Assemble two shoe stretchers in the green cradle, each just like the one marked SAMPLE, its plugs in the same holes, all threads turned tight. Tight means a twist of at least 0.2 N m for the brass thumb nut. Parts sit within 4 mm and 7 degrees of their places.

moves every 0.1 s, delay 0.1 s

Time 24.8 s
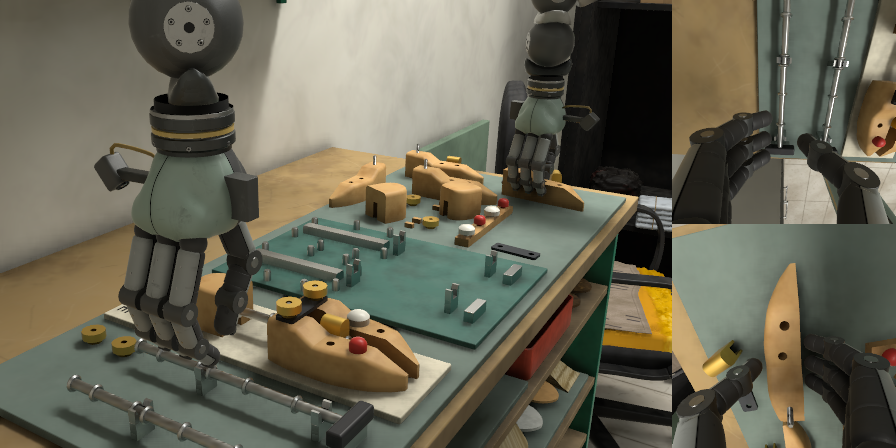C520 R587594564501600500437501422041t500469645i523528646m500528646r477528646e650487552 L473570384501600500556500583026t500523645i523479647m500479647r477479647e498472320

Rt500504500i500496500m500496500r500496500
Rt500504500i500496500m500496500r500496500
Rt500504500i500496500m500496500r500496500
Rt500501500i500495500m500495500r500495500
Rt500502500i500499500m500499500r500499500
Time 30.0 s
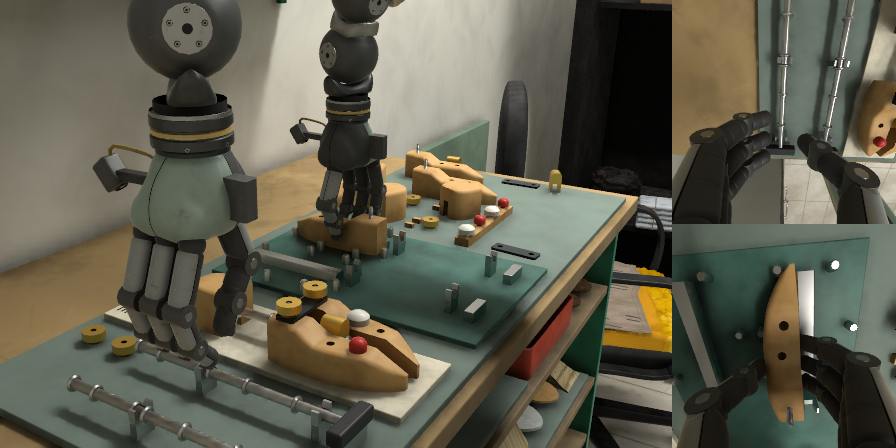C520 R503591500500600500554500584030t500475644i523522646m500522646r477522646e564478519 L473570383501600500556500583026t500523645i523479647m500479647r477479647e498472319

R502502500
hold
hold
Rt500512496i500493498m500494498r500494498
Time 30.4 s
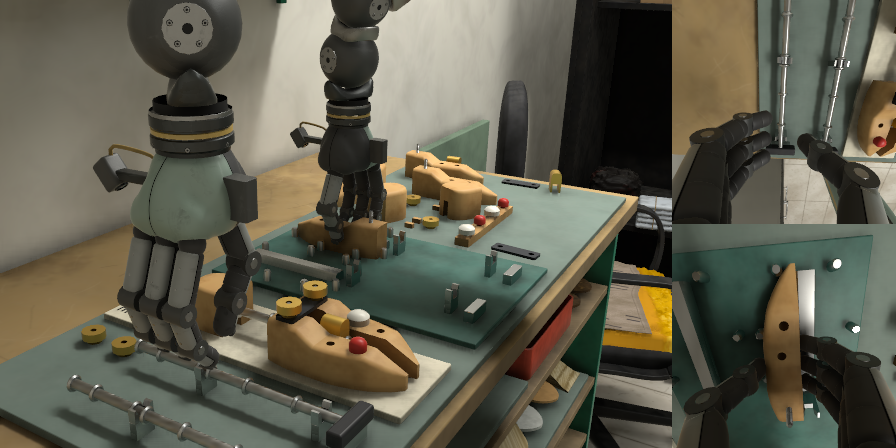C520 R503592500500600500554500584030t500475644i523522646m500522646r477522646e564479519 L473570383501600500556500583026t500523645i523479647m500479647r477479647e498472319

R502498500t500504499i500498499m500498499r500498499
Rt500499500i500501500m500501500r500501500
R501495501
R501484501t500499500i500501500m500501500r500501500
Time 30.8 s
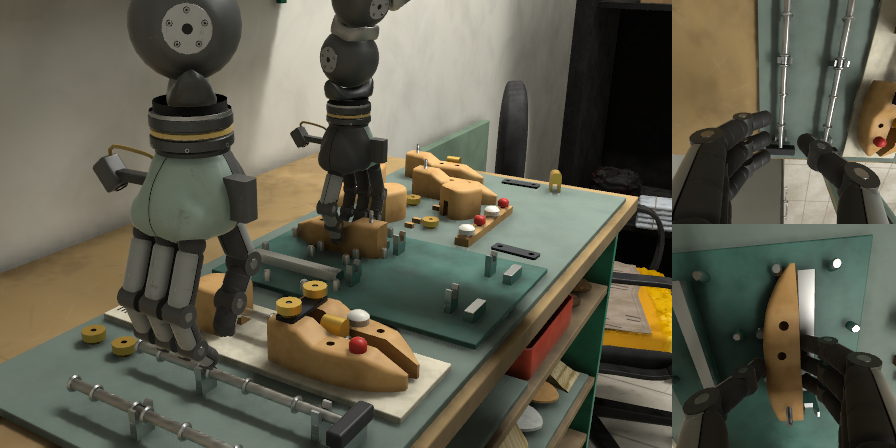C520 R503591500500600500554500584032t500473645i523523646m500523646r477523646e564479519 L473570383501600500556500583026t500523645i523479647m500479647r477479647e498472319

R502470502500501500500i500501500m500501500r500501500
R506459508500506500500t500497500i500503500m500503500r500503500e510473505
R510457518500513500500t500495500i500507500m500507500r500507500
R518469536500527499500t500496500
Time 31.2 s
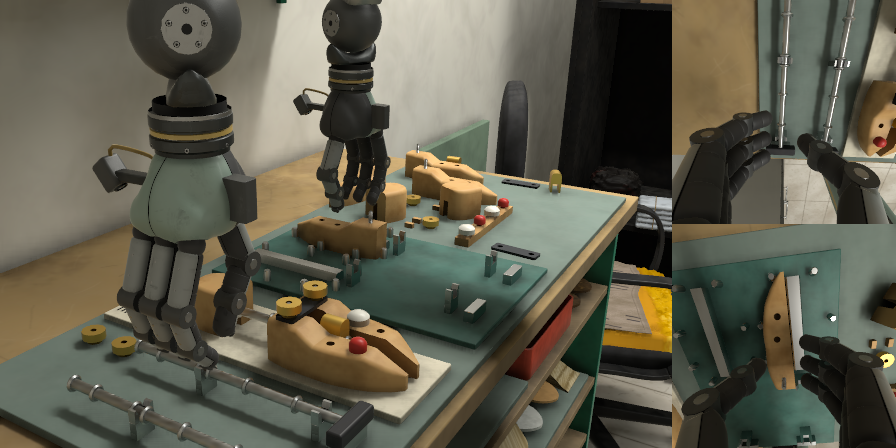C520 R504578503500600500559500580035t500472645i523525647m500525646r477525646e567471521 L473570383501600500556500583026t500523645i523479647m500479647r477479647e498472319

R524484551501539499500t500497500
R526494556501546499500
R525498554501550500500
R523499550502552500500
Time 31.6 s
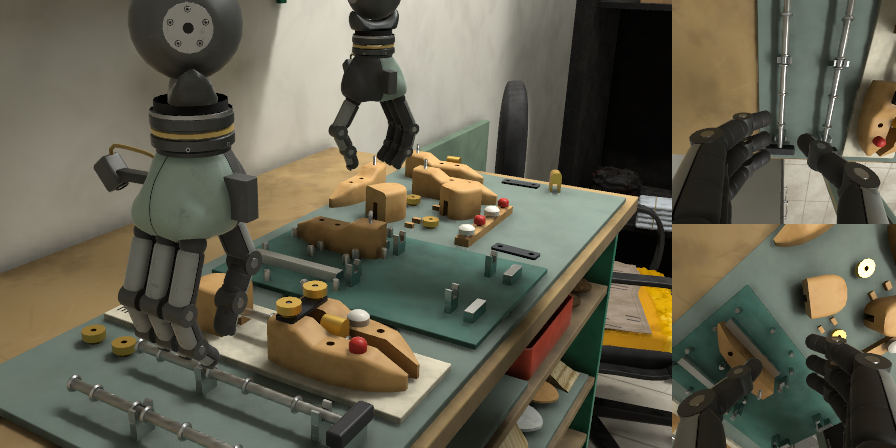C520 R514572523501600501594499534044t500468645i523530647m500530647r477530647e578468532 L473570383501600500556500583026t500523645i523479647m500479647r477479647e498472319

R522499546502552500500
R522499544502551500500
R521499544503551500500e516507511
R522500544503551500500e514507509
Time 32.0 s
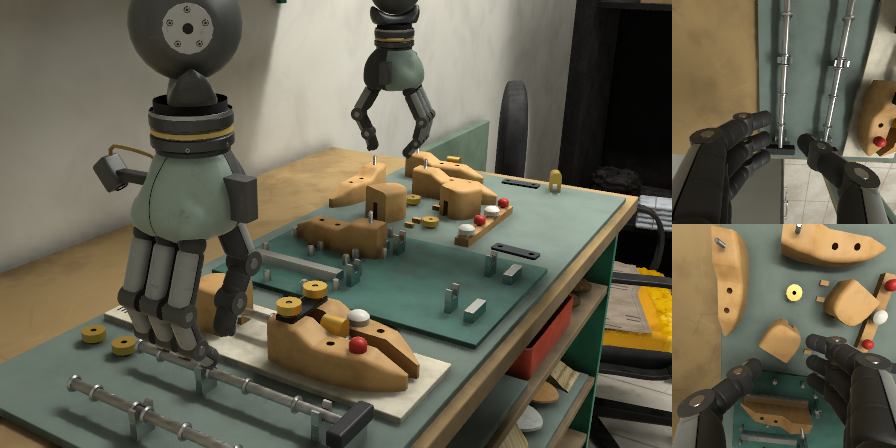C520 R523571543502600503591499458045t500468645i523531647m500531647r477531647e589473541 L473570383501600500556500583026t500523645i523479647m500479647r477479647e498472319

R521500544503551501500e514509509
R522500545503552501500e513509508
R522499547503551502500e510502505
R523501548503550502500e508504504
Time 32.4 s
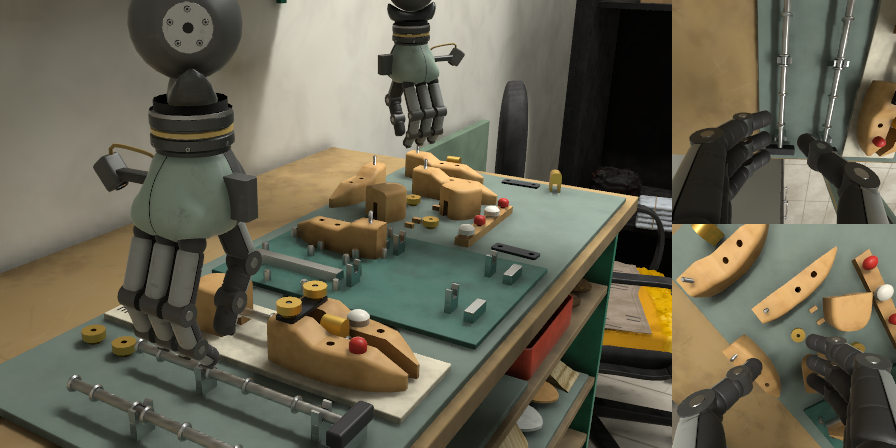C520 R532572563504600505536503407045t500468645i523531647m500531647r477531647e597476545 L473570383501600500556500583026t500523645i523479647m500479647r477479647e498472319

R524501550503550502500e505511504
R525506551503546502500e502514503
R524511550503541502500
R517517535503529501500
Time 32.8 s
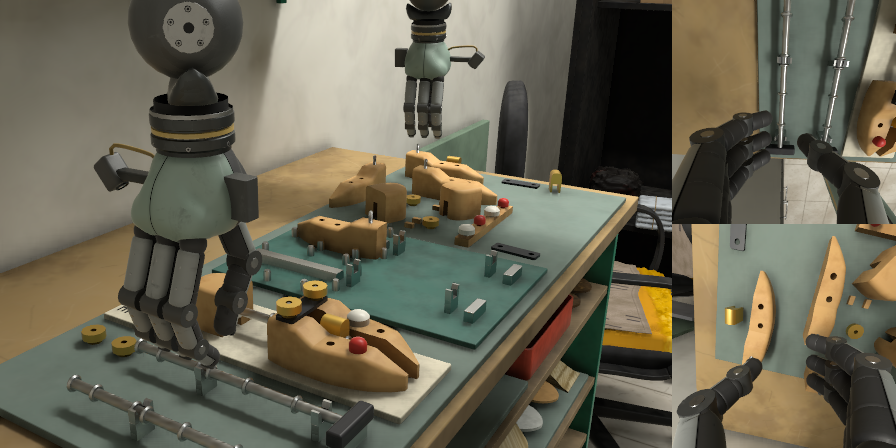C520 R542574585505600506466507406045t500468645i523531647m500531647r477531647e601479548 L473570383501600500556500583026t500523645i523479647m500479647r477479647e498472319

R510519520502517501500
R505513508502507500500
R502503501501502500500
hold
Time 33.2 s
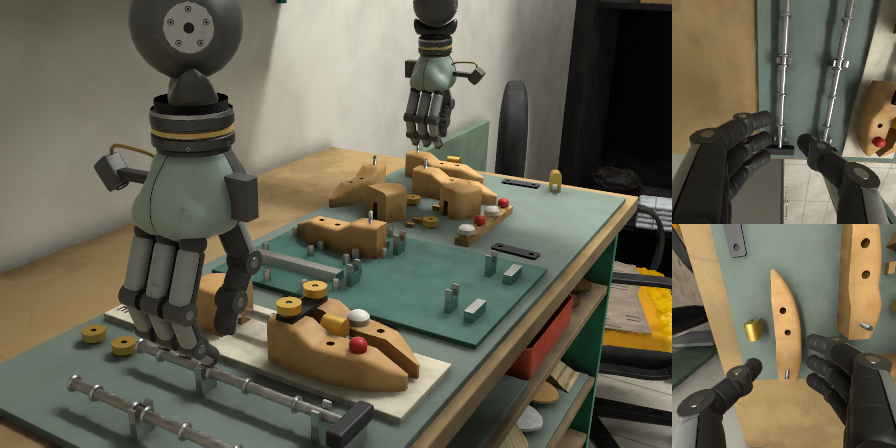C520 R546580593506600507445509417045t500468645i523531647m500531647r477531647e599485547 L473570384501600500556500583026t500523645i523479647m500479647r477479647e498472319

hold
hold
hold
R501507499
R501515498
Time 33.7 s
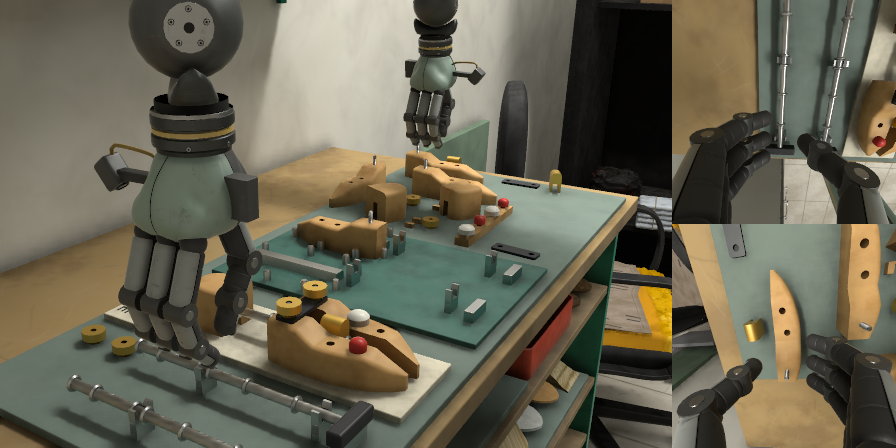C520 R546580593506600507445509417045t500468645i523531647m500531647r477531647e599485547 L473570383501600500556500583026t500523645i523479647m500479647r477479647e498472319

R501522498
R500524499
R501521499
R501515498
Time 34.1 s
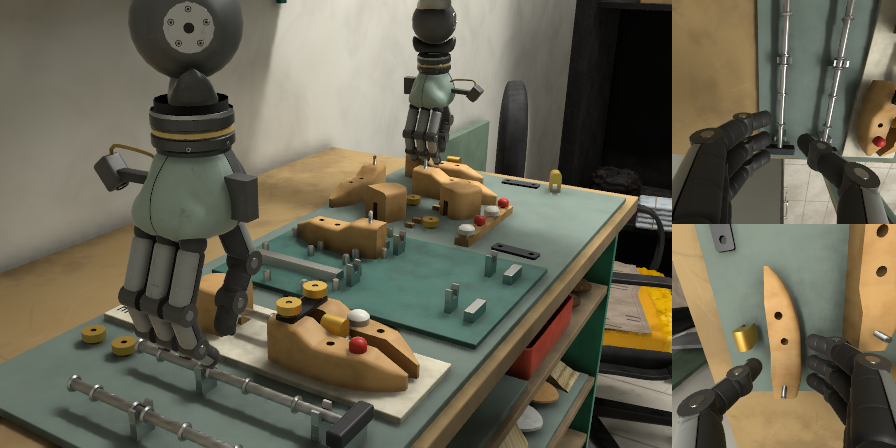C520 R545589593506600507445509417045t500468645i523531647m500531647r477531647e597490546 L473570383501600500556500583026t500523645i523479647m500479647r477479647e498472319

R501507499
hold
R502499499
hold
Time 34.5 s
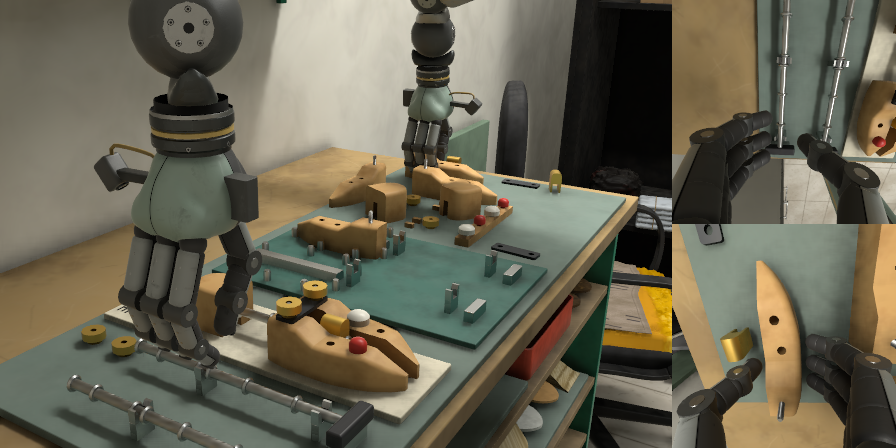C520 R545593593506600507445509417045t500468645i523531647m500531647r477531647e596493546 L473570383501600500556500583026t500523645i523479647m500479647r477479647e498472319

Rt500501500i500498500m500498500r500498500
Rt500505500i500495500m500495500r500495500
hold
Ri500495500m500495500r500495500
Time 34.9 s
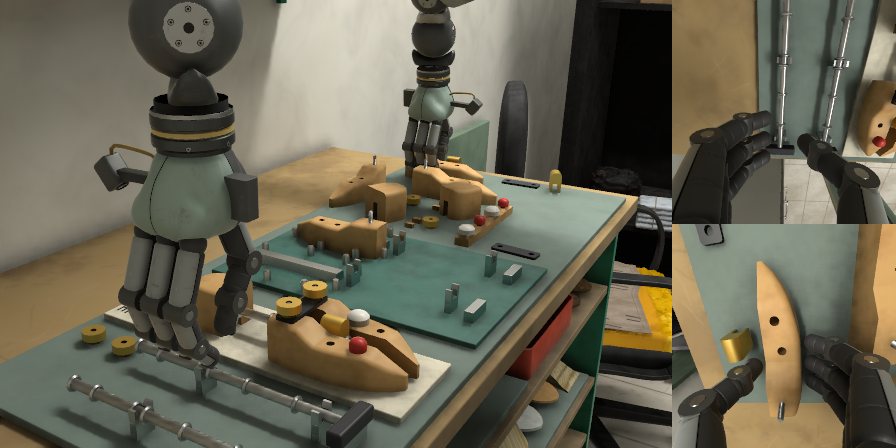C520 R545593593506600507445509417040t500470645i523528647m500528647r477528647e596493546 L473570383501600500556500583026t500523645i523479647m500479647r477479647e498472319

Rt500505500i500495500m500495500r500495500
Rt500505500i500495500m500495500r500495500
Ri500495500m500495500r500495500
Rt500501500i500499500m500499500r500499500
Rt500507498i500497499m500497499r500498499
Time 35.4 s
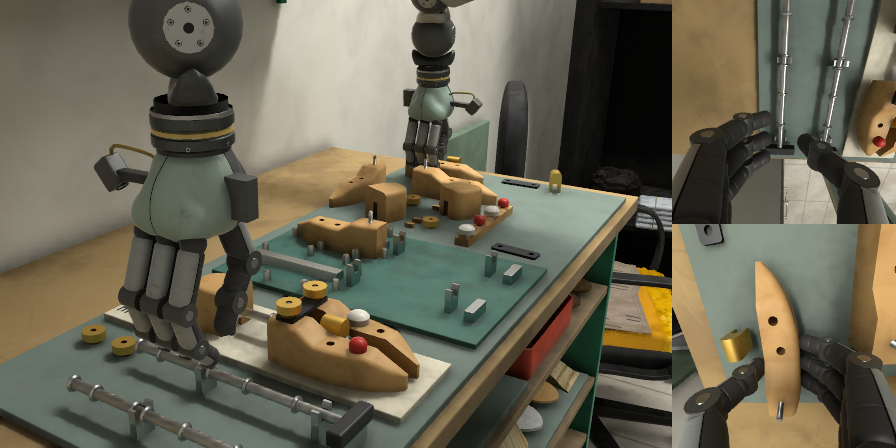C520 R545593593506600507445509417032t500474645i523523647m500523647r477523647e596493546 L473570383501600500556500583026t500523645i523479647m500479647r477479647e498472319

Rt500513496i500494498m500494498r500495498
R501497499t500517494i500492497m500492497r500492497
R501486499r500492498
R501473497500498500500t500516495i500491498m500491498r500492498
R498462489499491500500
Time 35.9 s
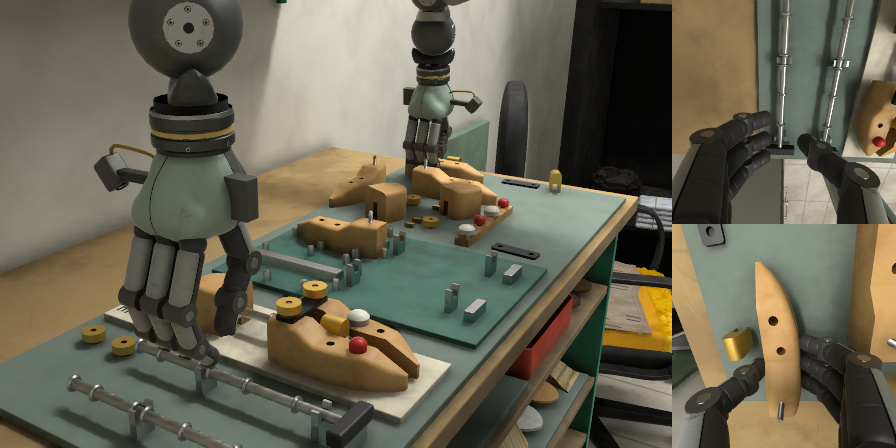C520 R545591593506600507445509417030t500475645i523523646m500523646r477522646e597491546 L473570384501600500556500583026t500523645i523479647m500479647r477479647e498472319

R493458478498481500500i500491498m500491498
R487468464498468499500r500491498e504474500
R483483453497457499500e497479497
R482492452496453499500e494487496
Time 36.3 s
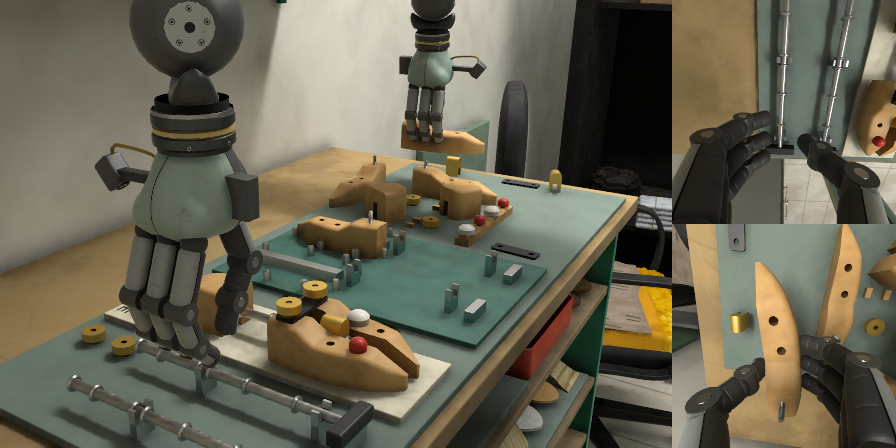C520 R542576584504600506471507405030t500476644i523523647m500523647r477523646e601481548 L473570383501600500556500583026t500523645i523479647m500479647r477479647e498472319

R483495455496452499500e491490495
R484498458497452500500
R485499458497451500500
R487499460497451500500
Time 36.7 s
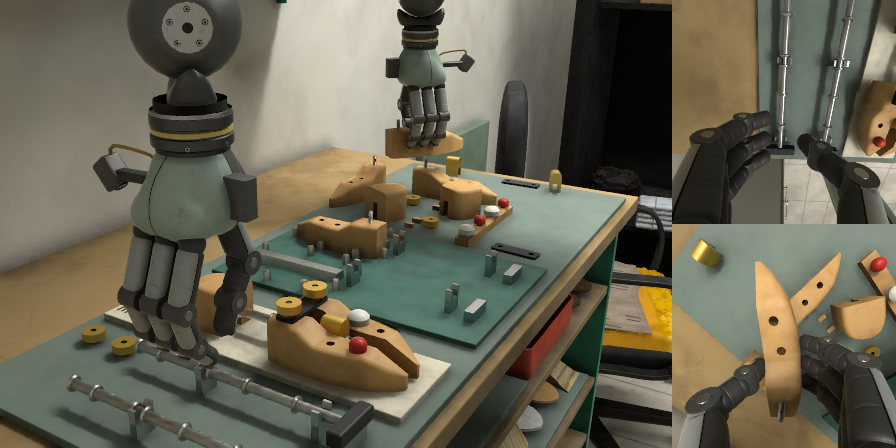C520 R533574564502600503541502409030t500476645i523523647m500523647r477523647e600475547 L473570383501600500556500583026t500523645i523479647m500479647r477479647e498472319

R486499461497451501500
R486499462497451502500
R486498462498452502500e483489489
R486499461498452503500e483491489
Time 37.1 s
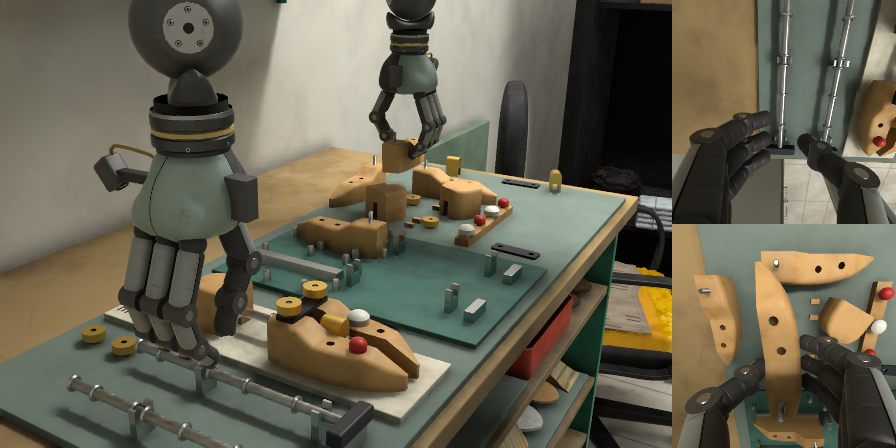C520 R527574547500600499592500461030t500476645i523523647m500523647r477522647e595472544 L473570383501600500556500583026t500523645i523479647m500479647r477479647e498472319

R485500459499451503500e484500491
R484501458499451503500
R483504455499451504500
R483510455499455504500
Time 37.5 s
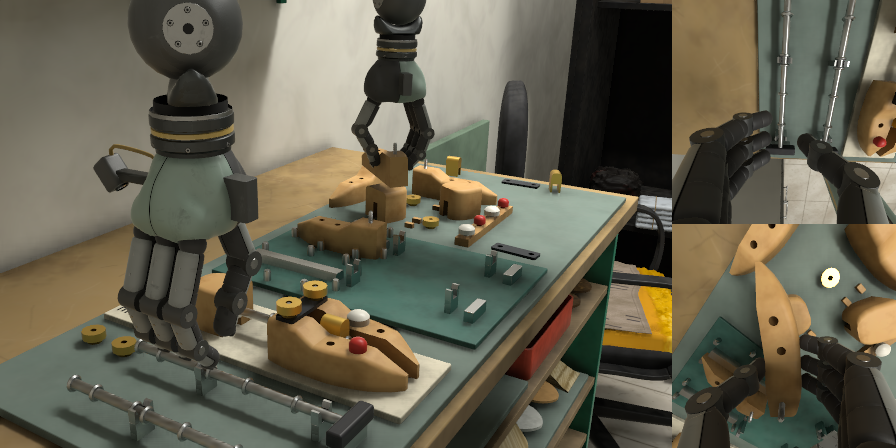C520 R519575529498600496594503533030t500476645i523523647m500523647r477522647e588470540 L473570383501600500556500583026t500523645i523479647m500479647r477479647e498472319

R484516457500460504500
R489521468500470503500
R496522484500482502500
R500513496499492501500
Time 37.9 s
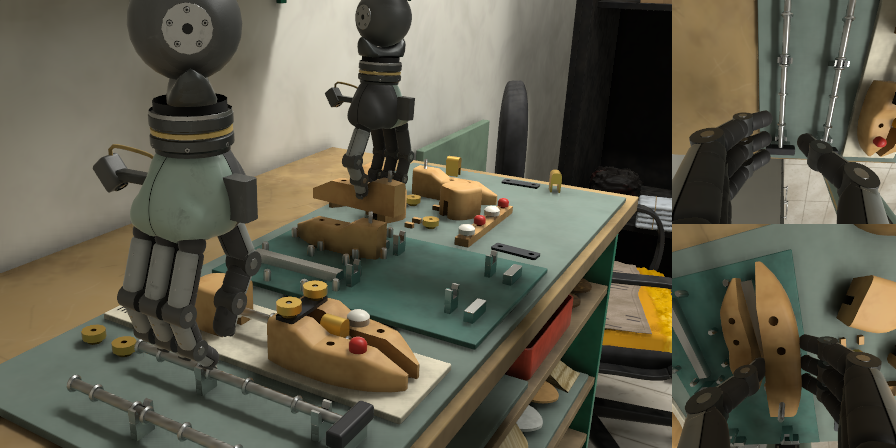C520 R512582512496600494560507579030t500476645i523523647m500523647r477522647e578471533 L472570383501600500556500583026t500523645i523479647m500479647r477479647e498472319

R502504500499498501500
R502499501500500501500
hold
hold
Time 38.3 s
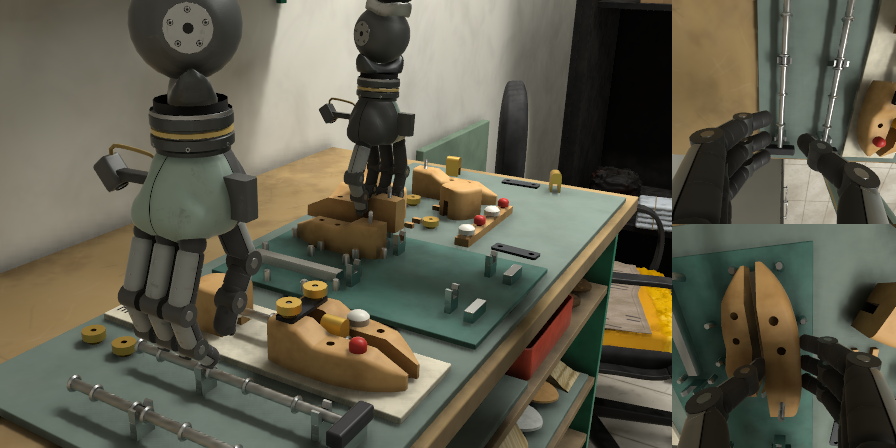C520 R512586511495600493554509584030t500476645i523523647m500523647r477522647e577473532 L473570383501600500556500583026t500523645i523479647m500479647r477479647e498472319

R500499500501501500500
R500500501502501500500
R501502501501501500500
R502503501
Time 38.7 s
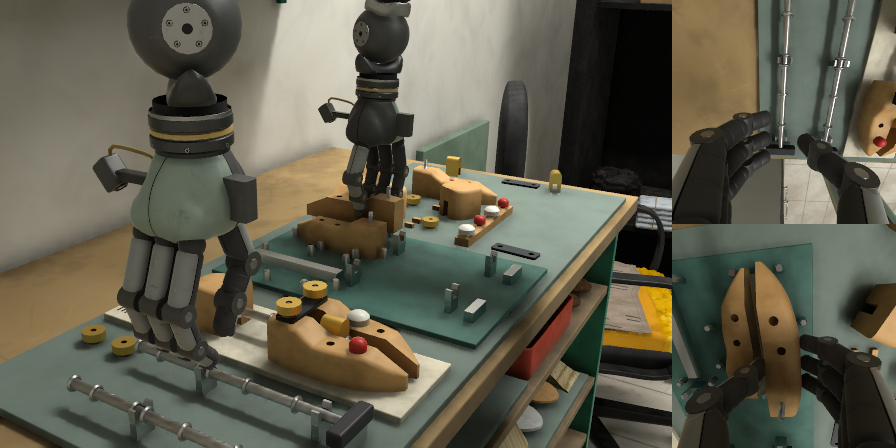C520 R511586511495600495555507583030t500476645i523523647m500523647r477522647e576473532 L473570383501600500556500583026t500523645i523479647m500479647r477479647e498472319

R502504501e499509501
R502505500e498513501
R502505500e498510500
R501504500e498505499
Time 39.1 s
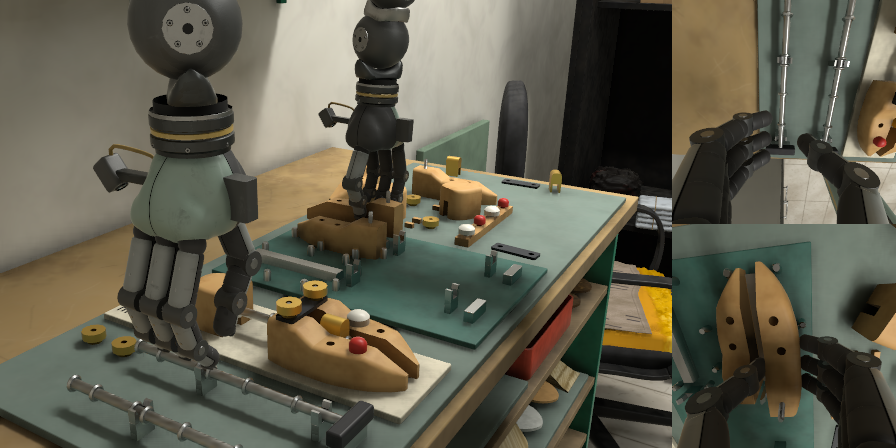C520 R511588511496600495555507583030t500476645i523523647m500523647r477522647e576476532 L473570383501600500556500583026t500523645i523479647m500479647r477479647e498472319

R501505500e497505498
R501505500e496507498
R502504500e497504498
R502503500e497504498
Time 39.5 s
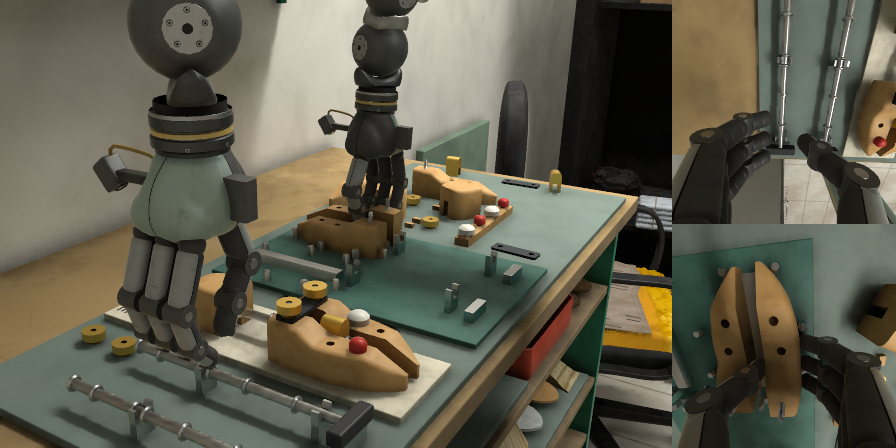C520 R511590511496600495555507583030t500476645i523523647m500523647r477523647e576478532 L473570383501600500556500583026t500523645i523479647m500479647r477479647e498472319

R502502500
hold
hold
hold
